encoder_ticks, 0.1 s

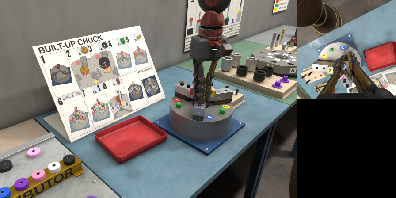R joints -36 3 37 104 0 35 46, 408 272 152, 0 0 -100, 17 99 0, 12. Torso joints 205. Camera -93 780 507, 75 -47 -47, -53 -85 1
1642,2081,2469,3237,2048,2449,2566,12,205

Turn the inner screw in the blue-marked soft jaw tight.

1639,2086,2467,3232,2048,2453,2921,9,205
